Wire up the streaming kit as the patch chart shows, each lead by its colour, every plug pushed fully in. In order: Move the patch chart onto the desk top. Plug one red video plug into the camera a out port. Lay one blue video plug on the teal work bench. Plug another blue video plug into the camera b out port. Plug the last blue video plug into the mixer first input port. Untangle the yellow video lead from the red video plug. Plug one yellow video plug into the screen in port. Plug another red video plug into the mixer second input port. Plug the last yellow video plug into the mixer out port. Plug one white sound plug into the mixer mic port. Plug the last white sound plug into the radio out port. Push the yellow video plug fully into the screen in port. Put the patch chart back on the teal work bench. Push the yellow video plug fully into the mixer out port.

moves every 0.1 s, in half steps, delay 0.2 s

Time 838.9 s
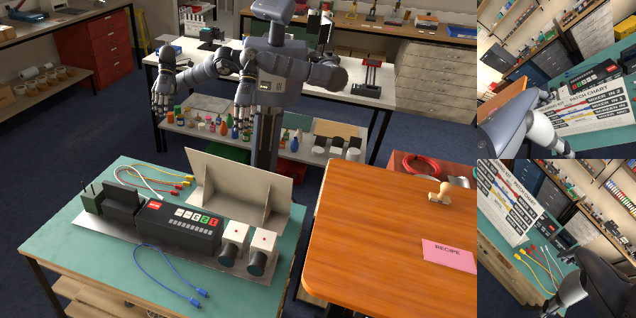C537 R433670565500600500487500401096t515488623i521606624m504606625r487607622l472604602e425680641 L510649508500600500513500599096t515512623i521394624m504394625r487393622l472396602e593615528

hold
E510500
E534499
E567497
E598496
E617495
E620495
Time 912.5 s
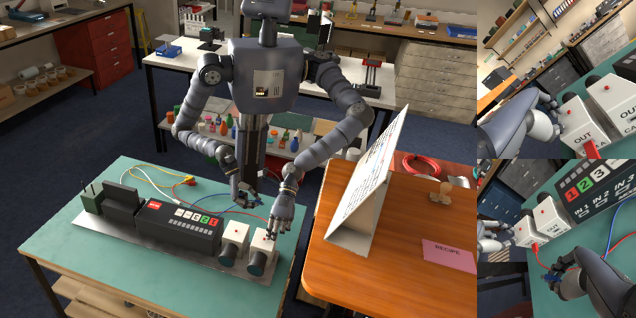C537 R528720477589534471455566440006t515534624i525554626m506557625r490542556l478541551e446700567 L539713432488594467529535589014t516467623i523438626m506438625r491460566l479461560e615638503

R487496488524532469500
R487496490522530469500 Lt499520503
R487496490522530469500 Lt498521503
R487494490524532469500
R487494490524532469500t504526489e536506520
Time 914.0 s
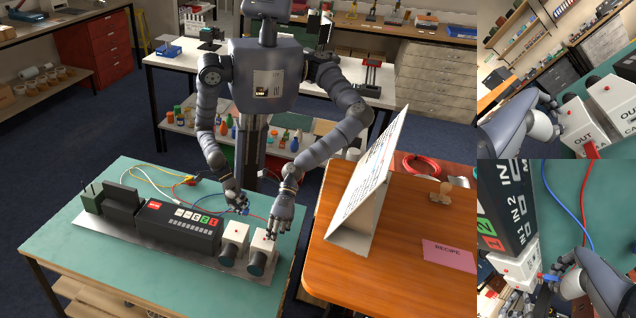C537 R516721465563503422502600505006t515534624i525554626m507557625r490543556l478542551e470705579 L539713432488593466529536589015t515468624i523438626m506438625r491460566l479461560e615638503

R493536477
R497522486
hold
hold
Rt505526489i495484493
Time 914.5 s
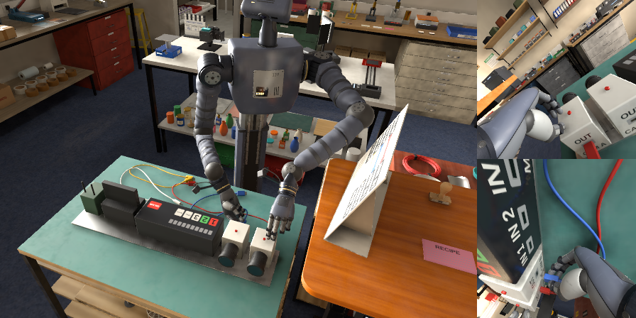C537 R514730460562503421502600505006t515534624i525554626m507557625r490543556l478542551e469706574 L539712432488593466529536589015t515468624i523438626m506438625r491460566l479461560e615638503

R501502497501500497500t506529487i494483492m499486492
R502504495500500489500t506532485i494481491m498485492 Lt499523502
R500508494499502483500t503533484i495482492m498484491e484498498
R499508492500502485500i500480492m498485493e486498497
R498506490500500489500
hold
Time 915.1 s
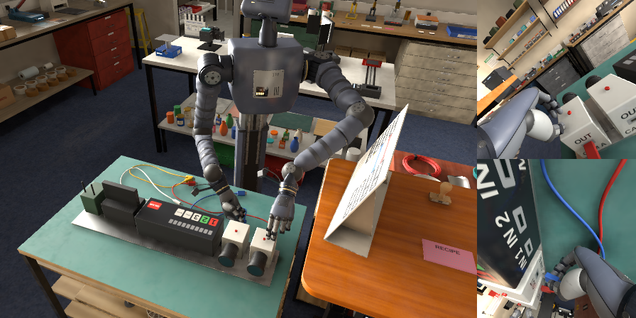C537 R514730459562500421507600505005t517535624i519556626m505554624r490543556l478542551e468706574 L539712432488593466529536589015t515468624i523438626m506438625r491460566l479461560e615638503

R500502496499500498500 Lt498522501
R501500497t502530487i491485494m504487493
Rt501524491i492488495m505490495
hold
R500502500502500499500m504488494 Lt498522503
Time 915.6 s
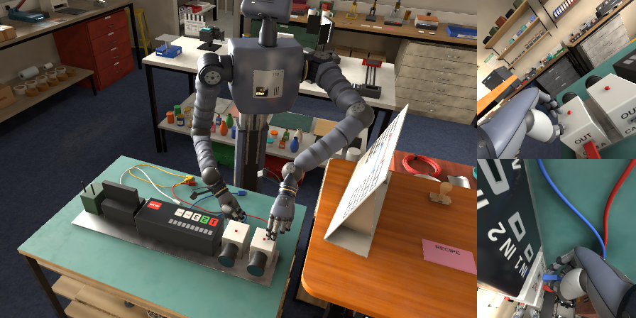C537 R514731458561495421514599505003t517535624i529553626m501554625r490543556l478542551e467706573 L539713432488593466529536589015t515468624i523438626m506438625r491460566l479461560e615638503

R503498501512500497500t503526490i493485494m500486493
R503496503521500494500t503525490i494486494m499486493
R503496501520500492500 Lt498521503
R503498501517500493500
R502500499512500497500
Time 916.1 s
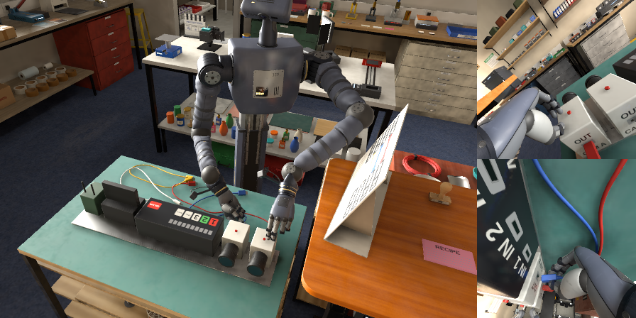C537 R514731459561500421517598513004t515536624i525554626m505556626r490543556l478542551e467706572 L539713431488593466529536589015t515468623i523438626m506438625r491460566l479461560e615638503

hold
R501500497500500500500
Lt498521504
hold
R500502500502500499500
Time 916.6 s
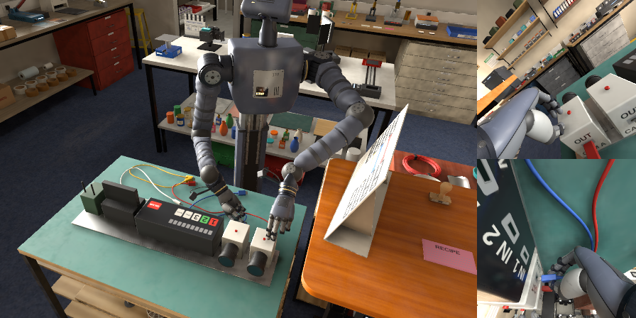C537 R514730459561505421520596521004t515536624i526554626m506556626r490543556l478542551e467706570 L539713432488593466529536589015t515468623i523438626m506438625r491460566l479461560e615638503

R502502499507498491500
R501502497513496484500
R501502497513494484500 Lt499522502
R501502497509496485500 Lt499522501
R501502497505498491500
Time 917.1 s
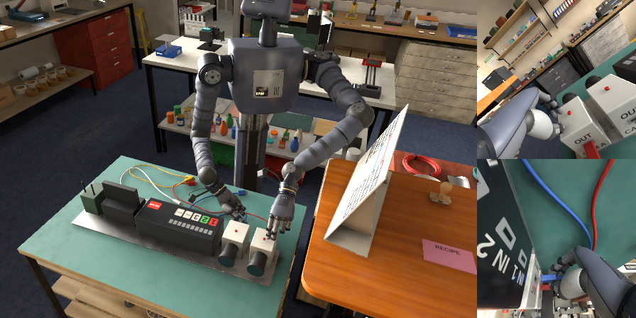C537 R515730459563504422527592527004t515536624i526554626m506556626r490543556l478542551e467706569 L539712432488593466529536589014t515467625i523438626m506438625r491460566l479461560e615638503

hold
hold
hold
hold
hold
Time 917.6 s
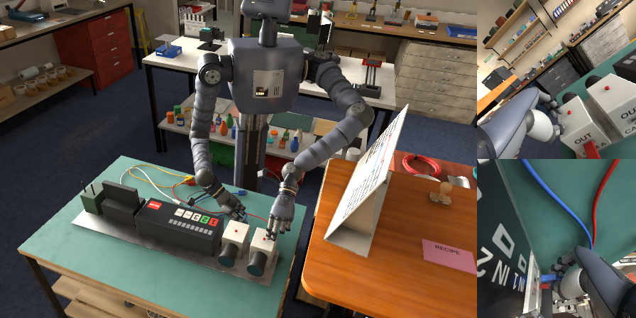C537 R515730459564504424531590530004t515536624i526554626m506556626r490543556l478542551e466706567 L539713432488593466529536589015t515468624i523438626m506438625r491460566l479461560e615638503

hold
hold
R500500496503502501500
R500500494503502503500 Lt498521503
R501500491
R498500490
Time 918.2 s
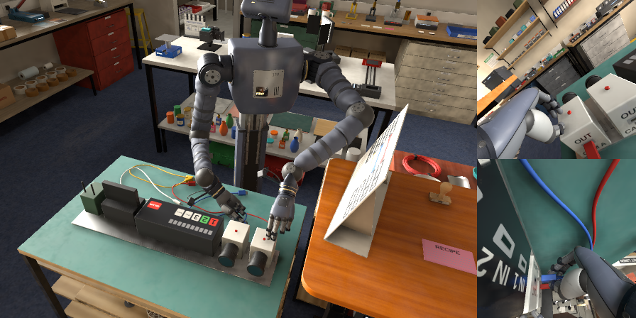C537 R515730459564504423531590531004t515536624i526554626m506556626r490543556l478542551e466706567 L539713432488593466529536589015t515468624i523438626m506438625r491460566l479461560e615638503

R497502488
R495500487
R495500489t504528488i494484493m500485492 Lt498522502
Rt505531486i494483492m499483491
Rt505534484i494481491m499482490
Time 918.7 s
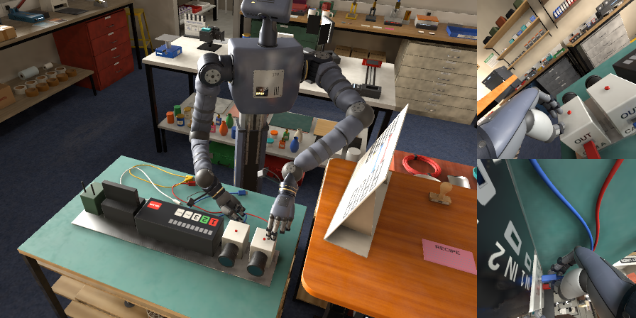C537 R514730458564506423530590532004t514536624i526554626m506556626r490543556l478542551e466706565 L539713432488593466529536589014t515467624i523438626m506438625r491460566l479461560e615638503

hold
Rm496482491
Ri496479491
Lt498522502
hold
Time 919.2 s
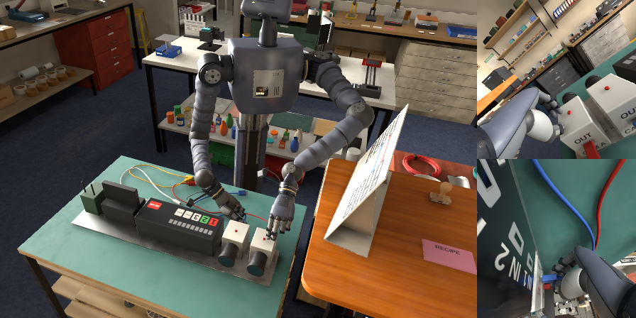C537 R514730457564506423530590532003t511537624i522555626m503555625r490543556l478542551e466706565 L539713432488593466529536589015t515468624i523438626m506438625r491460566l479461560e615638503

R499498492500502500500
R500496489502506504500
R500494485505508507500
R497494482
R495496478 Lt498521503
